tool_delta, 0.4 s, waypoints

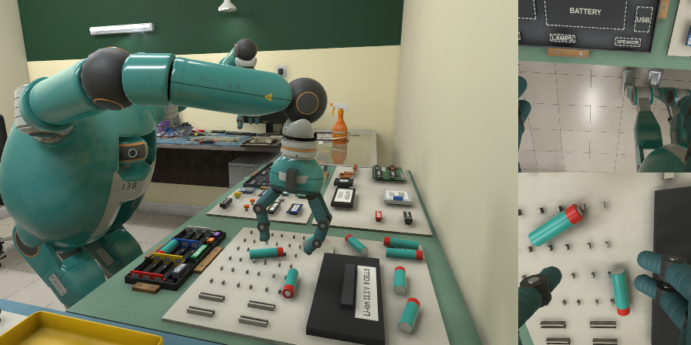R 51 260 581, -8 100 3, 94 8 -33, 65, tips 0 -47 146, 12 36 146, -12 34 146. L -42 123 1237, 0 100 0, -29 0 -96, 126, tips 0 75 145, 12 -74 147, -12 -74 147. Base. Camera 327, 0 24 97, 100 2 0

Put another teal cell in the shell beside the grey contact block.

R500500500499500500471t500517500i500485500m500488500 L500500500
